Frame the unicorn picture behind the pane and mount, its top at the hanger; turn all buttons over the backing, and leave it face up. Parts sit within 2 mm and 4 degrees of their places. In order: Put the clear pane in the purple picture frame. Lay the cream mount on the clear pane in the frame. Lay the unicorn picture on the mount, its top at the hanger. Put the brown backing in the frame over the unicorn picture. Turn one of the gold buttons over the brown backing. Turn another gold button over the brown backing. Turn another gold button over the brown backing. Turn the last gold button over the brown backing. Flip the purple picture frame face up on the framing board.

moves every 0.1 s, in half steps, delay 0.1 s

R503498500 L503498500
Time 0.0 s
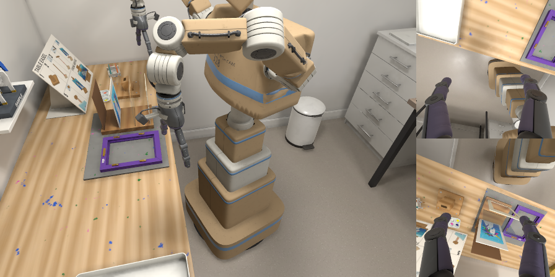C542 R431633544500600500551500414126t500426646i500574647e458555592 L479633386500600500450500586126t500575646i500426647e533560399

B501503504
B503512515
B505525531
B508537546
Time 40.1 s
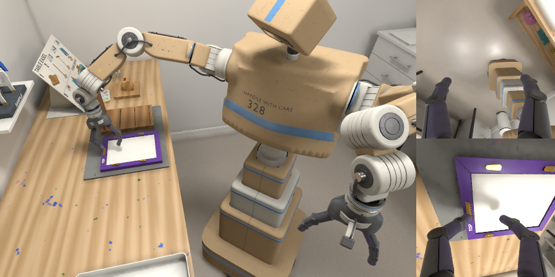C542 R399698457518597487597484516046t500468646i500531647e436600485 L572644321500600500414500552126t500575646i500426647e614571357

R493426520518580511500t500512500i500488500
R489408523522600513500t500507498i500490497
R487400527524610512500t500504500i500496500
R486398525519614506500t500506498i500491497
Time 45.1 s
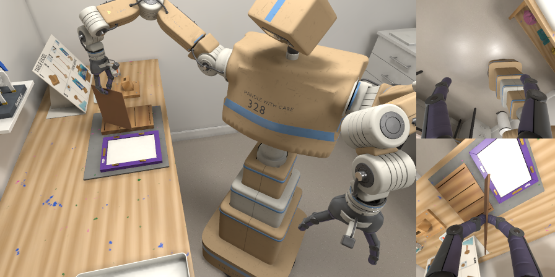C542 R401654489500600501471500404000t500495645i500508646e452574506 L572644321500600500414500552126t500575646i500426647e614571357

R596502432499380498500
R595500433499382498500
R594502431500382497500
R594502431500382497500e507486490
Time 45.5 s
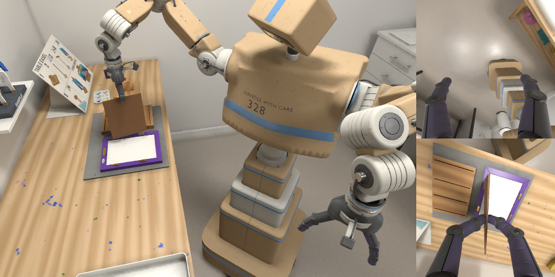C542 R419655475499600500552501415000t500495645i500508646e460569511 L572644321500600500414500552126t500575646i500426647e614571357

R581502441500398497500e492504496
R564502453498420497500e488510497
R541500472498450497500e491504492
R522498486499476498500e496500491
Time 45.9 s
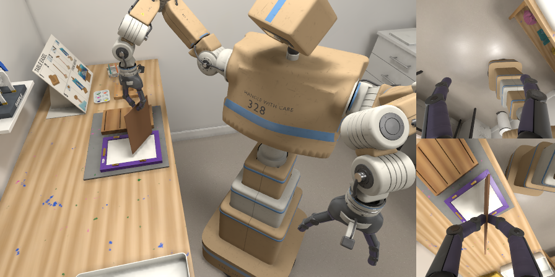C542 R434656464499600500594501465000t500495645i500508646e460568511 L572644321500600500414500552126t500575646i500426647e614571357

R509496496499492498500
hold
hold
hold
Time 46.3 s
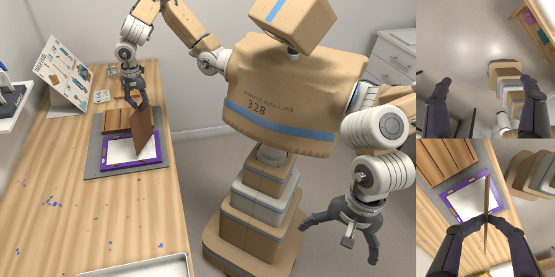C542 R435656463500600500596500471000t500495645i500508646e460568510 L572644321500600500414500552126t500575646i500426647e614571357

hold
hold
hold
hold
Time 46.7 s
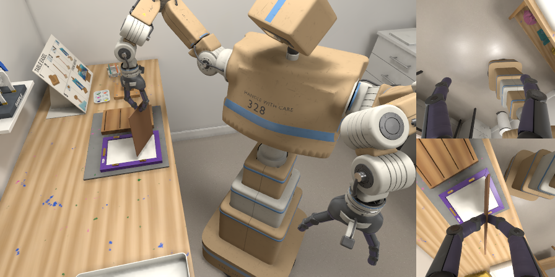C542 R435656463500600500596499471000t500495645i500508646e460568510 L572644321500600500414500552126t500575646i500426647e614571357

hold
R501498502
hold
hold
hold
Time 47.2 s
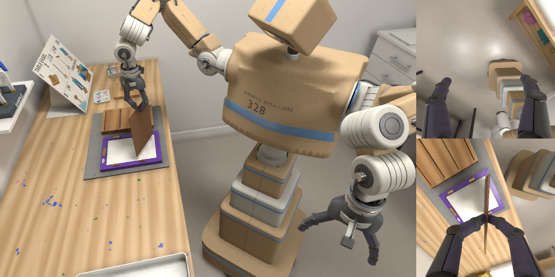C542 R435657463501600500596499471000t500495645i500508646e460568510 L572644321500600500414500552126t500575646i500426647e614571357

R504504502501500502500
R505514504501496502500
R508518504500486500500
R512514506500476500500
R522506509500466497500
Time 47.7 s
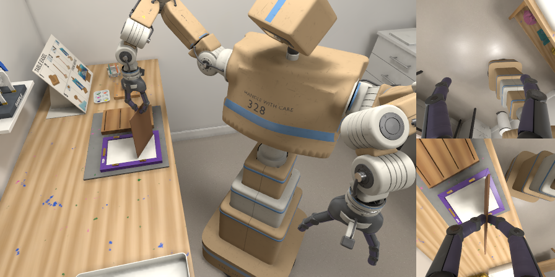C542 R435660463500600500597500475000t500495645i500508646e459569510 L572644321500600500414500552126t500575646i500426647e614571357

R527498510500460497500
R531496512500458497500
R533496511499458496500
R529496509499466496500
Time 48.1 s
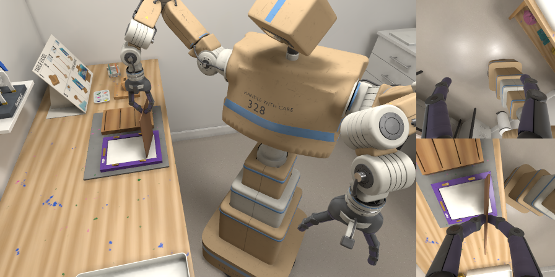C542 R440661465502600501600498501000t500495645i500508646e460569512 L572644321500600500414500552126t500575646i500426647e614571357

R522496506499472496500t500517490i500473484
R504498502501484492500t500506497i500490496
R485500496502496486500t500499500i500501500
R465502493505500479500t500497500i500503500
